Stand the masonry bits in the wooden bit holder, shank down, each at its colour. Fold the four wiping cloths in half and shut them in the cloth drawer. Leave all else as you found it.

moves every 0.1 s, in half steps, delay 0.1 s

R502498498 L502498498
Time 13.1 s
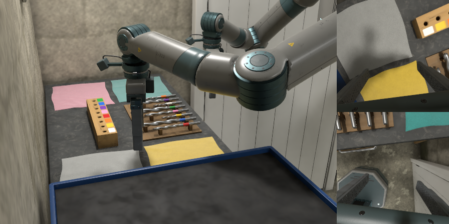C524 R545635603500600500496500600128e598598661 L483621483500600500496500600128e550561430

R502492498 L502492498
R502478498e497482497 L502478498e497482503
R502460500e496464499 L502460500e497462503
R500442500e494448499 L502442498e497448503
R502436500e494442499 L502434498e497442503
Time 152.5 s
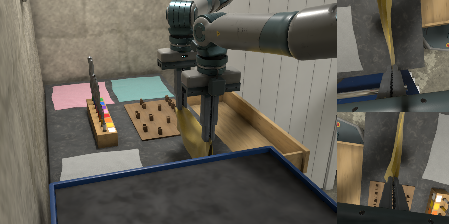C524 R513611506500600500404500472003e545540586 L528610457500600500596501529002e583527394

hold
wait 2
R511498506 L511498506
R520496512 L520496512
R534496522 L535496520
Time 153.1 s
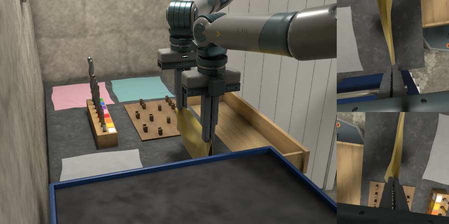C524 R513611506500600500404500472003e545540586 L528610457500600500596501529002e583527394

R547496530 L549496529
R559496539 L561496540
R570496548e509514555 L570496548500502500500
R572496556502500500500e511514562 L572496554e500514508
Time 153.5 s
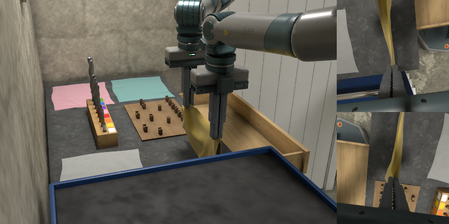C524 R519610510499600499404499472003e547543592 L534610461499600500596501529002e584528394

R571496560 L573496559e495518513
R570496566 L570498564e490522520
R565498569500498500500 L565498567500500502500
R560498574500498502500 L560498572
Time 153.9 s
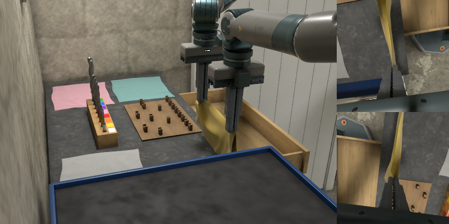C524 R532610520499600500404499472003e550546605 L546610471499600500596501528002e584532396

R551500578 L553498579499500504500
R543500585499500504500 L544500583
R535502587499500504500 L537502586499500504500
R526504589499500506500 L526504587497500505500
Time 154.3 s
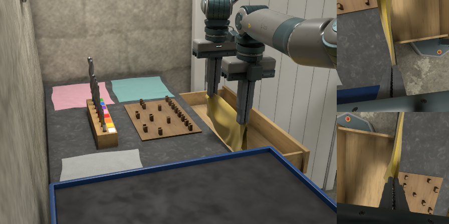C524 R539610531497600499404497471003e553547615 L553610481497600499596503528002e581537402

R517506592499500506500 L520506590496500507500
R513516591498500508500 L514516589496500507500
R510528586498500508500 L512528586498500508500
R510544578498500510500 L510542576498500510500
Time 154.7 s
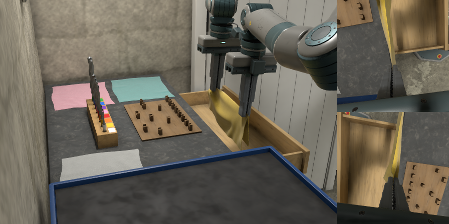C524 R542611546493600498405493471003e559547633 L557612497494600498596507528002e575547417

R508556567498500510500 L509556565497500512500
R507568555497500512500 L507568553496500511500
R505576542497500512500 L505578542497500512500
R505582532497500512500 L506582530497500512500
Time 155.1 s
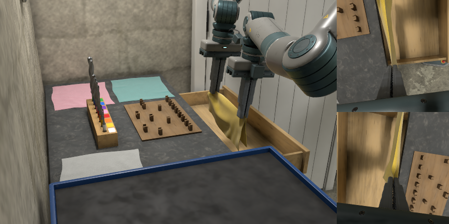C524 R543619556489599497405488471003e565548641 L558619507489599496595512528002e574553425

R503584523497500512500 L504586521497500512500
R503576515498500510500 L504578511498500510500
R502568509498500508500 L503568507498500508500e517522516
R501550504499500506500 L502552500499502506500e510514508
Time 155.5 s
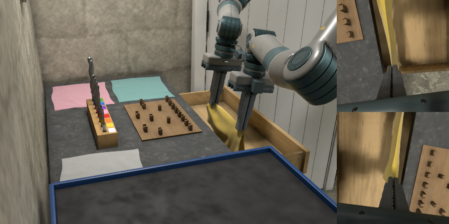C524 R543632560483599495406483471003e572553645 L558632511483598495594517528002e578559431

R502534500499500506500 L502536498499502506500e507508506
R502518500 L500522498
L502508498500500502500
R502502500 L500502498
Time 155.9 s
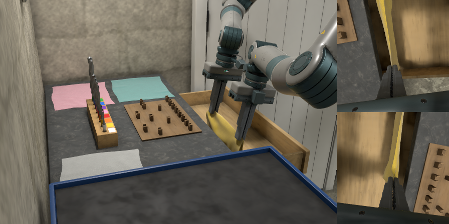C524 R543639561481598495406480472003e575555645 L558640511480598494594520527002e579561432

hold
hold
hold
hold
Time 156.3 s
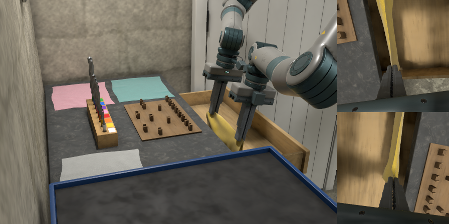C524 R543640561480598494406480472003e575555645 L558640511480598494594521527002e580561432

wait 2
R504502501 L506504499
R508508502 L510510502
R515518505 L518518504
R523524507 L523524505
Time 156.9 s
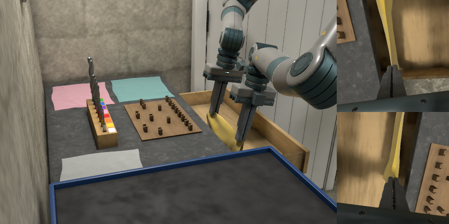C524 R544641561480598494406480472003e576556645 L559641512480598494594521527002e580562432

R529528510 L529528506
R535528509 L535528509
R538526512 L539524510
R540522513 L543522511
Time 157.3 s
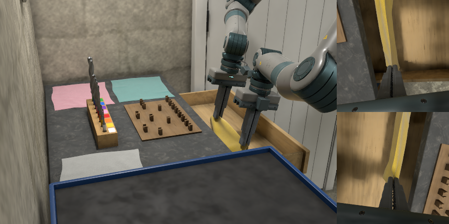C524 R549646562480598494406479472003e580558646 L564646513480598494594521527002e583565434

R544518514 L543518511
R544516514 L545516512
R544516514 L545516512
R545518512 L545518510
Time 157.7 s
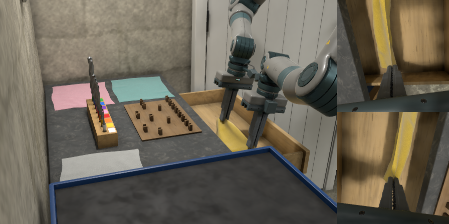C524 R555648564480598494406480472003e583559648 L570648515480598494594521527002e586567435

R543520511 L543522509
R540522513 L541524511
R540524513 L541526511
R538526512 L539526510
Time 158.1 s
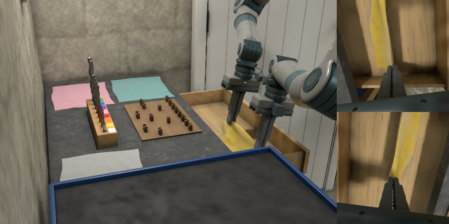C524 R561652566480598494406480472003e587561649 L576652517480598494594521527002e590571437

R538526512 L541526509e516514514
R538526512 L539526508
R538528512 L539526508
R539528510 L539528508
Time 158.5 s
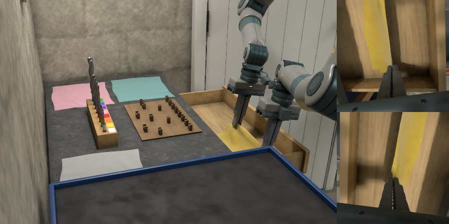C524 R568657568480598494406480472003e592563651 L583657519480598494594521527002e593574440

R537528510e518506504 L539530508
R537528510 L537528510
R534528511 L535528508
R532526511 L533526507
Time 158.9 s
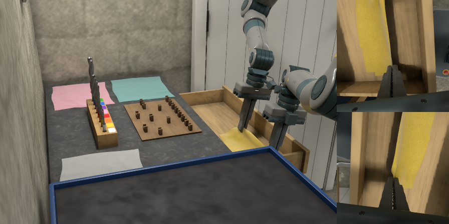C524 R573661570480598494406479472003e595564651 L588661520480598494594521527002e596576441

R525520507 L525520505
R519512506 L520514504
R512506503 L512508501
hold
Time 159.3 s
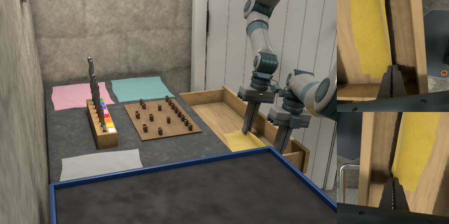C524 R577664571480598494406480472003e598565652 L592664521480598494594521527002e599578443

hold
R500498500
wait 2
R500498500500500500523 L500498498500500500524
hold
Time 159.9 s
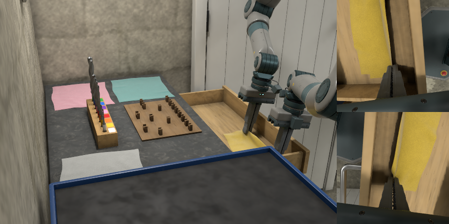C524 R577664571480598494406480472003e598565652 L592665521480598494594521527002e600578443

hold
hold
hold
R500498498
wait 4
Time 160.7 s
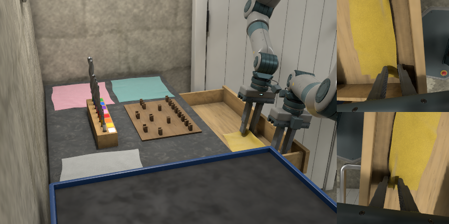C524 R577664571480598494406480472026e598565652 L592665521480598494594521527026e600578443

R501498496 L501500496
hold
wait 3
R500492498 L500492500
R500484498 L500482500
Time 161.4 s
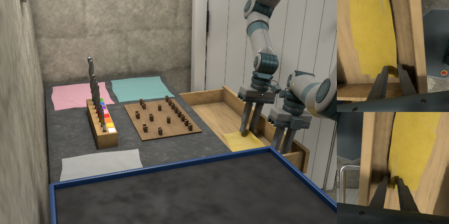C524 R577664571480598494406480472026e598565652 L592665521480598494594521527026e600578443

R500470498 L500468498
R500458498 L500458498
R498444500 L498446498
R497434497 L497436497e479488491
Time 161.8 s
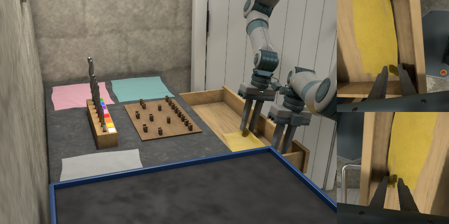C524 R577661570480598494406480472026e597564653 L592661521480598494594520527026e599577442

R493430496 L493430496e475486493
R493430496 L491430496e475486493
R491436496 L491436496e477488495
R491444496 L491444496
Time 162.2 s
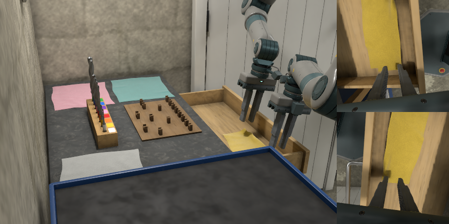C524 R575650570480598494406479472026e595561655 L591651521480598494594520527026e596575441

R493458496 L495458497
R495470497 L495470497
R498482498
hold
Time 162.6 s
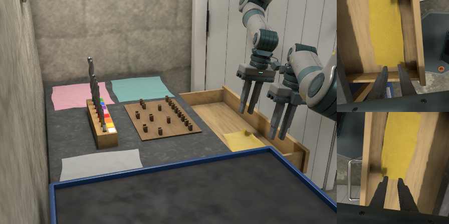C524 R574643570480598494406480472026e593559656 L589643520480598494594520527026e594574440

L502496498
hold
hold
hold
L502508502500500498497
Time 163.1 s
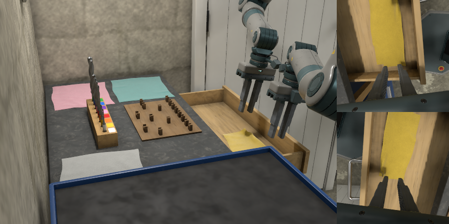C524 R574642570480598494406480472026e593559656 L589642520480598494594521527026e593574440

L500520502501500496491
L497538503502498490500
L497552505505498487493
L494564507505498485500
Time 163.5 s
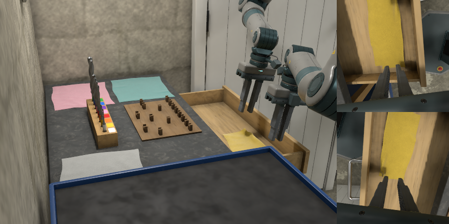C524 R574642570480598494406480472026e593559656 L589646520483598495594518528010e593574440

L496570507506500483500
L496574507505500485500
L496574507505500485490
L496574507505500487500e499504512
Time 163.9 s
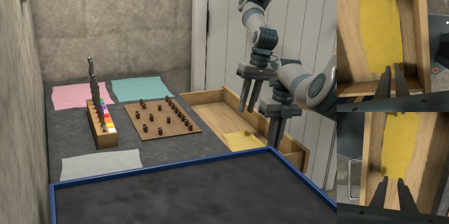C524 R574642570480598494406480472026e593559656 L588657522492600497596508528000e594575440

L497574505504500489500e499504514
L497568503504500491500
L500558502
L500550500
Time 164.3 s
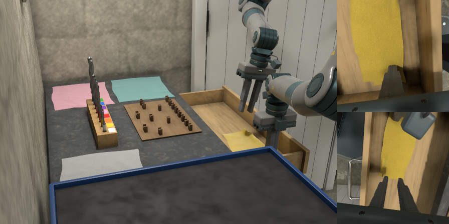C524 R574642569480598494406480472026e593559656 L587667523499600499596501529000e594575443

R500500500 L500554498
L500556498
L498500502500500500500
hold
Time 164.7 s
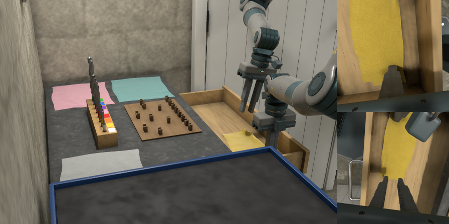C524 R574642569480598494406479472026e593559656 L587667523500600499596500528000e594575443

R498498500
hold
hold
hold
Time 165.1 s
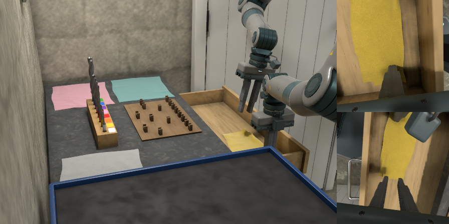C524 R574642570481598494406480472026e593559656 L586667523500600499596500528000e593575443

L502500498
hold
L502498498
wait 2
L502500498
hold
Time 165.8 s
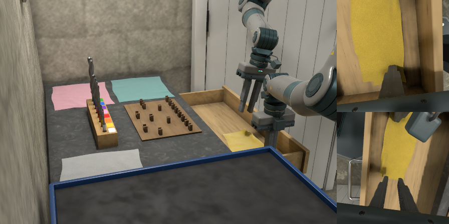C524 R574642569480598494406480472026e593559656 L587667523500600499596500528000e594575443

L502500498
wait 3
L506500499
L508502500
L512500501
L516500501
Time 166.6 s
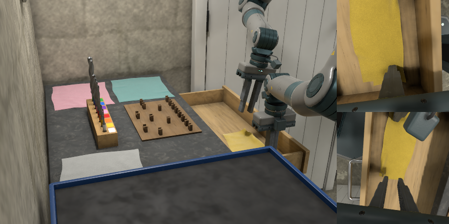C524 R574642569480598494406480472026e593559656 L587667523500600499596500529000e594575443

L518500502
L518500502
L518500502
L516502501
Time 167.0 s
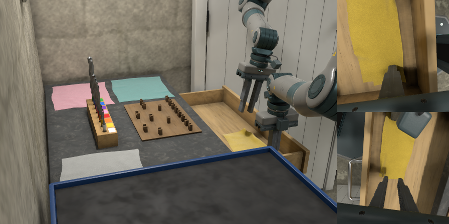C524 R574642569480598494406480472026e593559656 L590667524500600499596500528000e595576443

L516500501
L512500501
hold
hold
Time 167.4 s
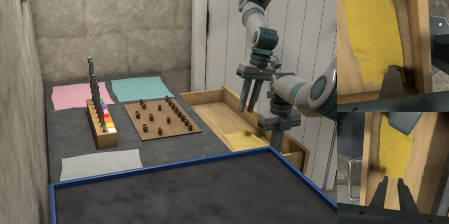C524 R574642569480598494406480472026e593559656 L592667524500600499596500528000e596576443

hold
L502486498
L500466498
L493438492
L484416486
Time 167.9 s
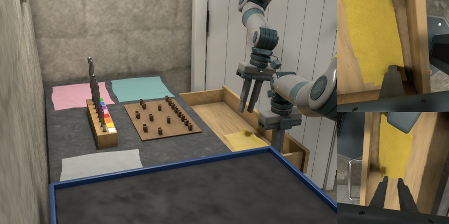C524 R574642569480598494406480472026e593559656 L592665524500600499596500528000e596576442

L474400476500500498500
L466394468e460458459
L453394459e455450454
L447400452e454446449
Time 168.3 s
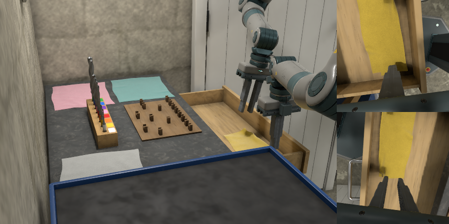C524 R574642569480598494406480472026e593559656 L588649520500600500596500529000e590570435

L438408448500500500500e454444447
L428416444
L421428440
L413438440
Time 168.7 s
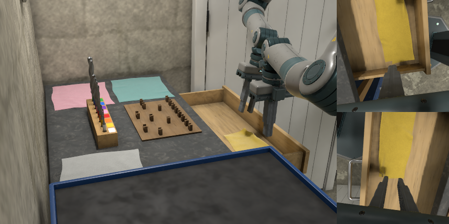C524 R574642569480598494406480472026e593559656 L579636513500600500596500529000e585564429

L405450439
L400460440
L396470441
L394478441
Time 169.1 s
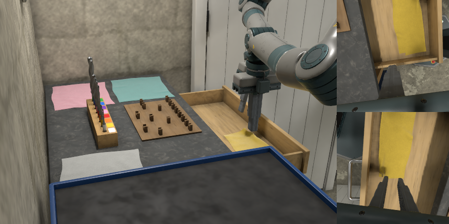C524 R574642569480598494406480472026e593559656 L562627503501600500596499529000e579552419

L392484442
L389488444
L389492446
L389496446
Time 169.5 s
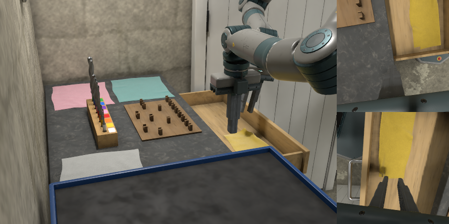C524 R574642569480598494406480472026e593559656 L545625494501600500596499528000e575545415

L387496445
L388498448
L386498449
L388500450
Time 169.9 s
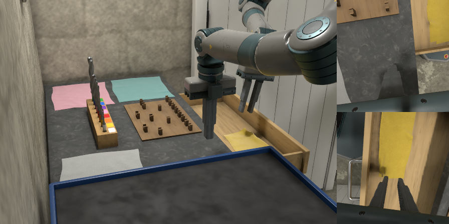C524 R574642569480598494406480472026e593559656 L527624485501600500596499529000e571541415

L388502451e462474523
L388502451
L385502455
L384506457
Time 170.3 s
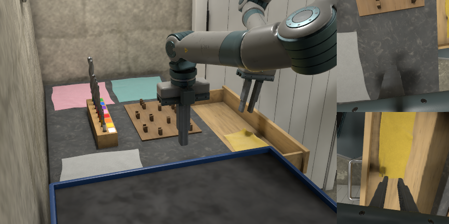C524 R574642569480598494406480472026e593559656 L511625478501600500596499529000e567538418

L386512461
L391524464
L406540472
L427554476
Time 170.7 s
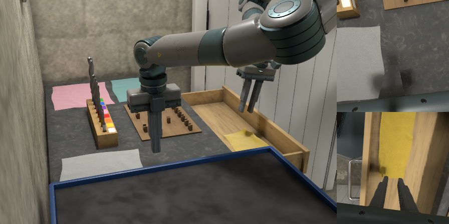C524 R574642569480598494406480472026e593559656 L493627472501600501596499529000e560536426

L452558486
L473556490
L489546496
L497534497
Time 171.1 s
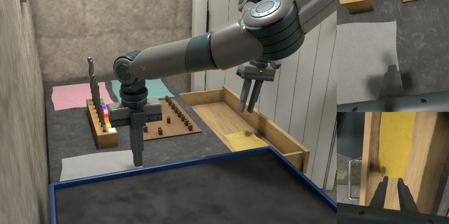C524 R574642569480598494406480472026e593559656 L483636469501600501596498529000e555538438

hold
L502508498
hold
hold
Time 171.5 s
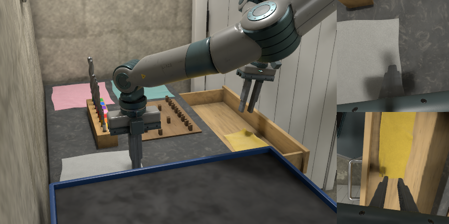C524 R574642569480598494406480472026e593559656 L482640469501600500596499529000e555540441

hold
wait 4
L504496499
hold
hold
